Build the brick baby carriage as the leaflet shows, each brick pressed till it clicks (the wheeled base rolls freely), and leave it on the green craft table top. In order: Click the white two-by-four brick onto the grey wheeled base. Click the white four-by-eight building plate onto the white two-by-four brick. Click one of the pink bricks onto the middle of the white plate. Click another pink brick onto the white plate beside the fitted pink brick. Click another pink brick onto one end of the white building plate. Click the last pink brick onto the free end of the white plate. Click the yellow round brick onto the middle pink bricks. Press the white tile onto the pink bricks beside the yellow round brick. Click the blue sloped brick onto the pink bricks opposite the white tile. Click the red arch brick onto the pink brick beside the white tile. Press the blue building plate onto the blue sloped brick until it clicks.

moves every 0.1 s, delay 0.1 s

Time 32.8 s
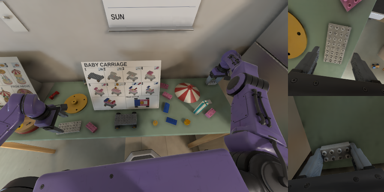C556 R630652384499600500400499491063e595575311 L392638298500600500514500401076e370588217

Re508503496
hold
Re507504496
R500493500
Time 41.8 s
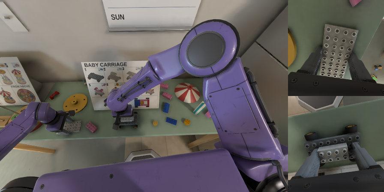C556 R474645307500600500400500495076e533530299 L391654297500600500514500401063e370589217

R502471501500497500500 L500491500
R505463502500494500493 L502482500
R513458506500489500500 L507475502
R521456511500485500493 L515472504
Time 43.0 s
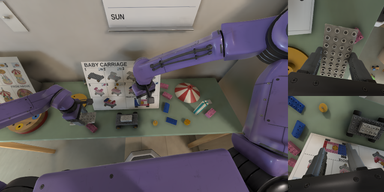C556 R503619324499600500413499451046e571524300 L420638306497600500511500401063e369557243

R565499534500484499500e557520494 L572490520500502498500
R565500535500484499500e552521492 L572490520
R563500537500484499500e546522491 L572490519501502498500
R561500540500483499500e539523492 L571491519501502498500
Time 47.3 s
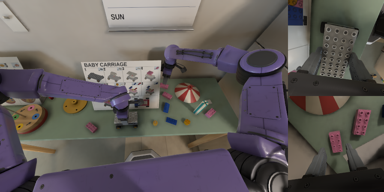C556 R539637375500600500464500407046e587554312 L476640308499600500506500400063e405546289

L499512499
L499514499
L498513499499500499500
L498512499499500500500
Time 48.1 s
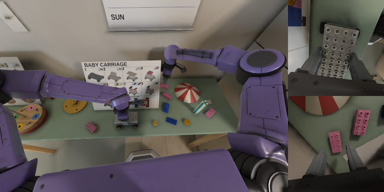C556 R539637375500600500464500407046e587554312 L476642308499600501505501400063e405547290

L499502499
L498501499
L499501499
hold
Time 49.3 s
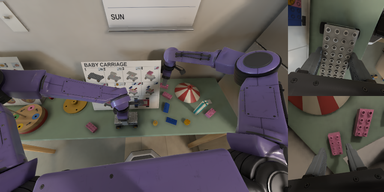C556 R538642375500600500464500407046e586556313 L476642308499600501505501400063e405546290

R500526500
R500517500
hold
hold
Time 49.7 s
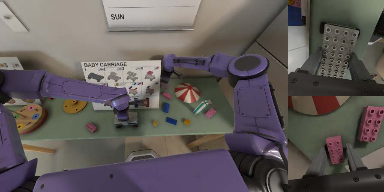C556 R538651375500600500464500407046e584560314 L476642308499600501505501400063e405546290

R500501500500500500473 L500501499499500500513
hold
hold
hold
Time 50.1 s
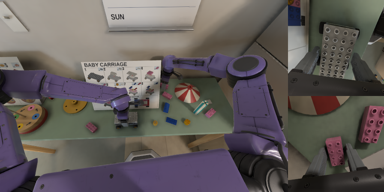C556 R538652375500600500463500407046e584560314 L476642308499600500505500400076e405547290

hold
hold
hold
hold
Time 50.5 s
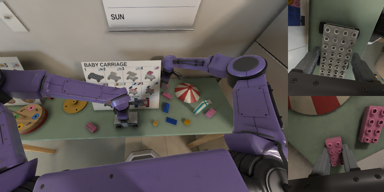C556 R538652375500600500464500407031e584560314 L476642308499600500505500400076e405547290

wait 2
R500491500e504498498 L500490500
R501482500500501500500e505493497 L499481500500498500500
R505469498500502500500e511487494 L496471501500494500500
R509461495500504500500 L490469501500489500500
R513453488500506500500 L479472503500485500500
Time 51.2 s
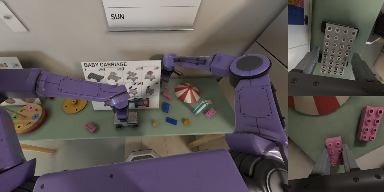C556 R539648375500600500463500407031e586559313 L476638308499600500507500400076e404545288

R516448481500509500500 L468479506500482500500
R515451469500512500500 L456489510500479500500
R513458459499514500500e532470471 L448497514500477500500
R506469450499517500500e530475471 L444503516500475500500
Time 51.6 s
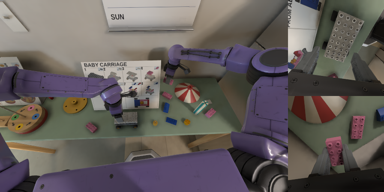C556 R543633370500600501455501411031e593549308 L467630310500600500525500403076e396542281

R499478443499518500500e525478472 L444506516501475500500
R487488439499519499500e516479477 L446507508501475500500
R477496438499519499500 L447507497500476501500
R466502439498519500500 L446506482500476501500
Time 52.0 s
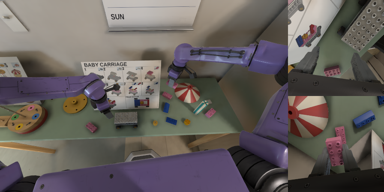C556 R544624354500600501439501420031e602541299 L450631314500600500550500413076e385545271

R457505443499518500500 L445506470500476501500
R450506447499518500500e471478506 L450508462500477500500
R445504451499517500500e462478510 L459511460500479500500
R441502455499517501500e455479511 L472514466500484500500
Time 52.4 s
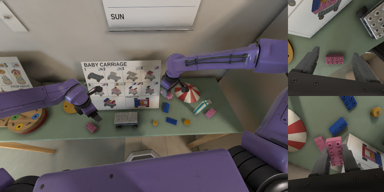C556 R532625336501600501425501434031e598534297 L433633307500600500571500429076e374551254

R440499459499517501500e448478509 L483514475500488501500
R438494464500517501500e444479506 L492510485
R436490467500518501500e442480502
R435486469500518501500e440482499 L498502497
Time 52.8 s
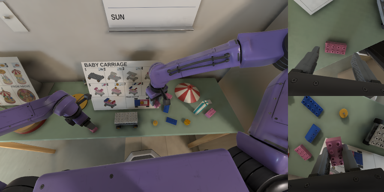C556 R511625321501600500413501451031e578526301 L426637298500600501581500441076e368561240

R433486471499519501500e439484495
R434489474499519501500e439489494
R436496478500520501500e439494493 L500500500
R443506482500518501500e443501495
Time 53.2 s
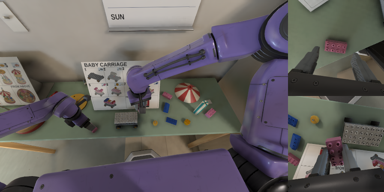C556 R494621314501600500405501467031e563522299 L425638297500600500581501441076e368561240

R451517486500517501500e448507497
R462527491500514501500
R471532495500512501500
R481531498500509501500
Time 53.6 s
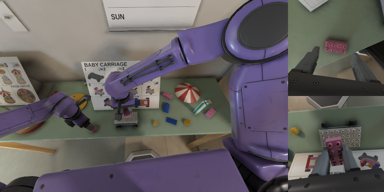C556 R478624308501600500401501486031e546523298 L425638297499600500581501441076e368561240

R488527499500506501500
R493519500
R497513500
hold
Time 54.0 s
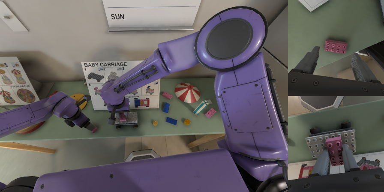C556 R472633308500600499400500494031e538527299 L425638297500600500581501441076e368561240

R500504500
hold
hold
hold
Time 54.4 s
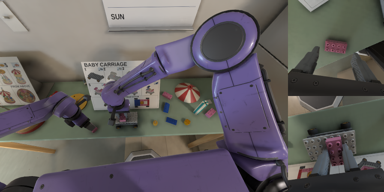C556 R472635308500600500400500494031e537528299 L425638297500600500581501441076e368561240

hold
R499500498
R498501497
R498502497
R498504498
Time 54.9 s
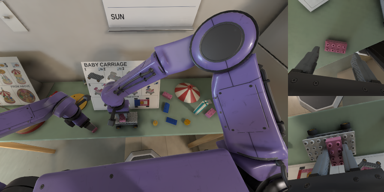C556 R472635307500600500400500494031e537528299 L425638297500600500581501441076e368561240

R499504500500501500500
R500505500
hold
R501503498
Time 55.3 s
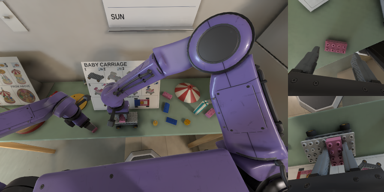C556 R471637307500600500400500495031e536528299 L425638297500600500581501441076e368561240

R501504498
R501507499e498504503
R500509500e498506504
R500511500
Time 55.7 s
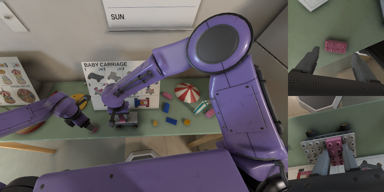C556 R471637307500600500400500495031e536528299 L425638297500600501581501441076e368561240

R501513500
R501513500
R501512500
R501512500501499499500
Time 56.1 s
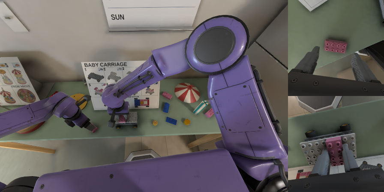C556 R471638308500600500400500495031e535529300 L425638298499600501581501441076e368561240

hold
R501510500500499500500
R502506500
R502502500
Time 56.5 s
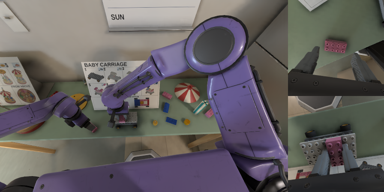C556 R471638308500600501400500495031e535529300 L425638298500600501581501441076e368561240

R502501500
hold
hold
hold
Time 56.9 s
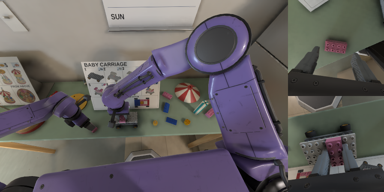C556 R471638307500600501400500495031e535529299 L425638297500600500581501441076e368561240

R500501500499500499500 L499511500499498500500
L499522499
L498532499499497499500
L499535499
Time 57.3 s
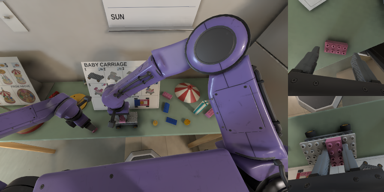C556 R471638307500600500400500495031e535529299 L425641297500600500582500443076e368560241

L499532500
L500526500
L500517500
hold
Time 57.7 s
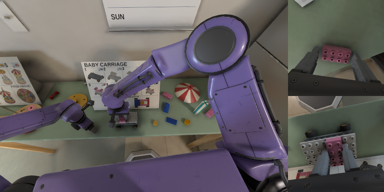C556 R471638307500600500400500495031e535529299 L425651297500600499583499444076e369561245

hold
R501501500500500500513 L500501500500499500476
hold
hold
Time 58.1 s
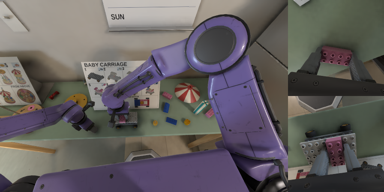C556 R471638307500600500400500495044e535529299 L425652297500600499583499444063e369561246

hold
R500500500
hold
hold
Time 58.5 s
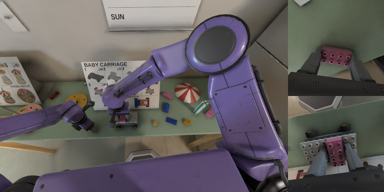C556 R472638307500600500400500495044e535529299 L425652297500600499583499444063e369561246

R500491500
R501483500500500500503
R503477500499502500500
R509478500498504501509e518489499 L500498500
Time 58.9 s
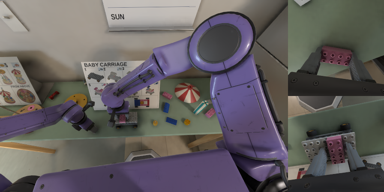C556 R472636307500600500400500495047e536528298 L425652297500600499583499444063e369561246

R522480504497506501500e529488502 L501492500500501500500
R536484510497509502509e541488504 L502484502500503500500
R551487517496510502500 L509480510500507500500
R561491521496511502507 L518478521500513501500
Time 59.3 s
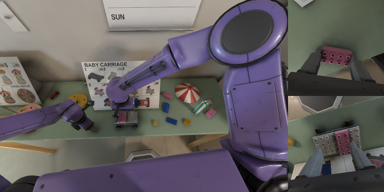C556 R479630309498600498400498502065e544524298 L425650297501600499582499443063e369561245

R567494523495512502500e563494501 L529479532500518501500
R569497524495512502503e564497499 L540479540500522500500
R570499524495513501500e564501496 L549478540500524499500
R571500523496513501500e561503493 L554476535500525499500
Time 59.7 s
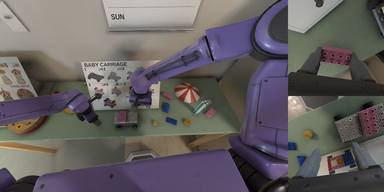C556 R499627316495600493401496515075e563522299 L433643307499600499570500429063e374553257

R571500524496514500500e559505490 L556475524500525499500
R570500525496514500500e556508488 L557474512501525499500
R568500529495514500500e550511488 L558473500501525499500
R565500533495515500500e544514490 L559473491500525499500
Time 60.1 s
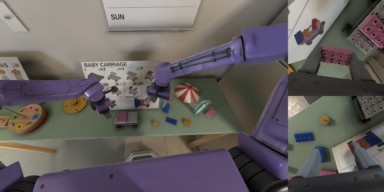C556 R520627324492599490404496529075e582523296 L451635315499600499548500413063e386546272

R559499541495515500500e534516495 L560475486500525499500
R552499548494515500500 L559479484499524500500
R539502551494513500500 L552487485500522500500
R527506550494512500500 L542496487500519500500
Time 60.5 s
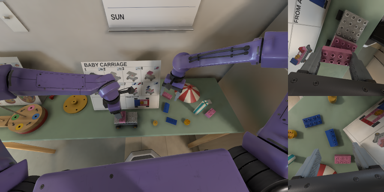C556 R540627339489598484411498546075e595529295 L471627310499600500521500402063e399540283

R513514543495510500500 L528505489500515499500
R503521534496509500500 L516510492500511499500
R497525523498507500500e488521521 L507511495500507499500
R494524514499505500500 L503509497
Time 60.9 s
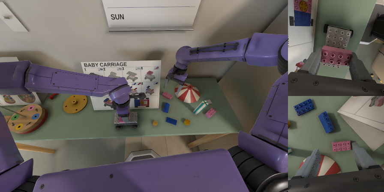C556 R543631350487597480416500554075e592534300 L479629308499600500507500400063e405540286

R495517507 L501506499
hold
R499503501
hold
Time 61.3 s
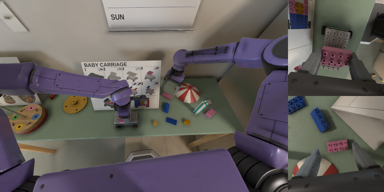C556 R542637352487597480418501557075e590539305 L479631307500600500505500400063e405541287

hold
L501502501
L502504503
L502508503
L502512502
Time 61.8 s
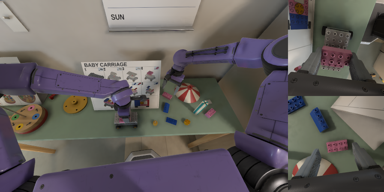C556 R542637352487597480418500557075e590539305 L479632308500600500505500400063e406541288

L500514501
L500514501
L499512501
L499509500
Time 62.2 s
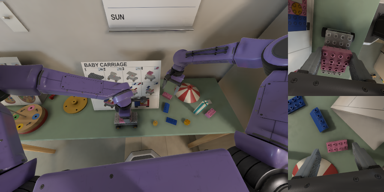C556 R542637352487597480418500557075e590539305 L480636308500600500505500400063e407543289

L500505499
L500503498
L500505498
L500507499
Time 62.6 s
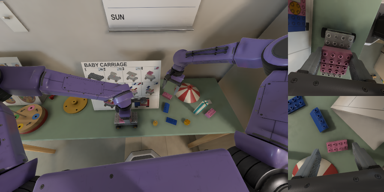C556 R542637352487597480418500557075e590539305 L479637308500600500505500400063e407544290

L500509500
L499512500
L499514500499500499500
L499513500
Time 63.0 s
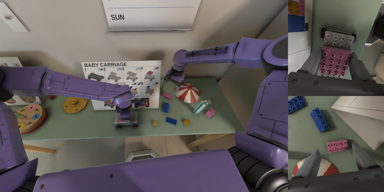C556 R542637353487597481418500557075e589539305 L480638309500600500505500400063e407545291

L499513500500500500500
L499513500500500502500
L498513500500500501500
L498512500
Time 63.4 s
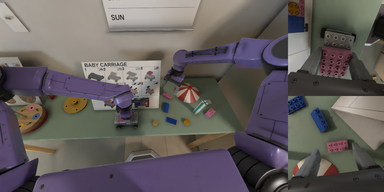C556 R542637353487597481418500557075e589539306 L480638309500600500505500400063e407545291

L497509499
L497505499
hold
hold
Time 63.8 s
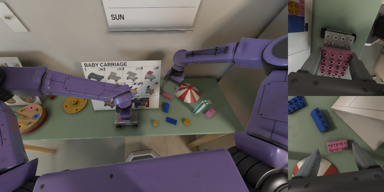C556 R542637352487597480418500557075e590539305 L480638308500600500505500400063e407545290

hold
hold
R499511500
R499523501500501501500
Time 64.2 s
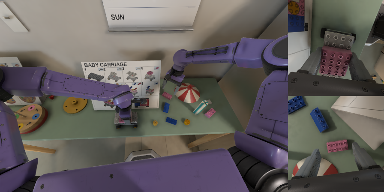C556 R542637352487597480418500557075e590539305 L479638308500600500505500400063e407545290

R499533501
R499536501
R500533500500501500500
R500527500
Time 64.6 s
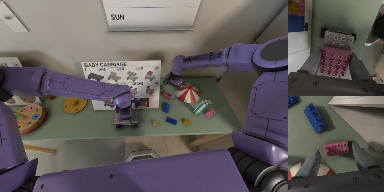C556 R541646353486597480418500558075e588542307 L479638308500600500505500400063e407545290

R500517500
R500509500
hold
R500501500500500500477 L499505500499500500513
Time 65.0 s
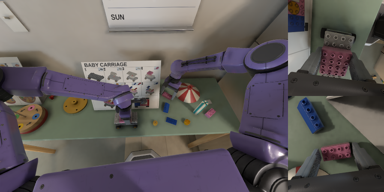C556 R541652353486597480419500558075e587546310 L479638308500600500505500400063e407545290

hold
hold
L500500500
hold
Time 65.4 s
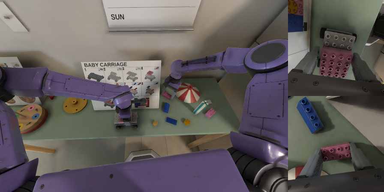C556 R541651352486597480419500558063e587546309 L479640308500600499505499400076e407545290

hold
hold
R500491500e504497497 L500492500
R499480499e506491493 L500482500
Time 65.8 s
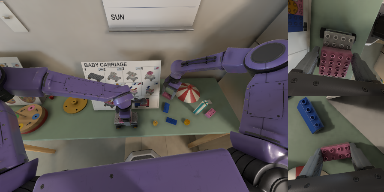C556 R541651352486597480419500558063e587546309 L479639308500600499505499400076e407545290

R499465494e510481486 L498471501
R498456487501501501500 L495464503
R497454476502503501500 L485458509
R494457466502505501500 L475454515
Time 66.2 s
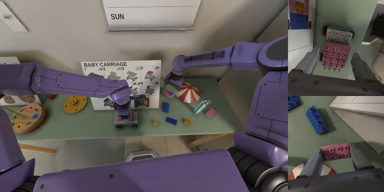C556 R541641350485597481419499559063e589541306 L478630308500600499505499400076e405542288

R488466455502509500500 L464453521
R482475449501512500500e508467470 L457454525
R473484451501514500500e498471477 L452456528500500501500
R464490458501514501500e488475485 L450457529
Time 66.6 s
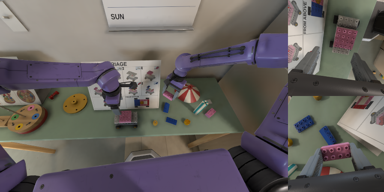C556 R537630337483598486425497566063e593529296 L468616315501600500505500400076e397537279

R451493468501515501500e472478495 L450458530
R440493475501516501500e459480501 L449458530
R432493480500517501500e449481504 L449458530
R428493481500518501500e443483503 L449458530
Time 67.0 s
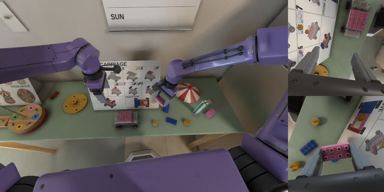C556 R522628327481598490437496577063e587522293 L452602324500600500505500400076e391534270

R427493480499519501500e440485500 L452461528
R427493478499520501500e439487496 L458466525
R428493476499521501500e439489492 L467473519
R428494474498522501500 L476480514
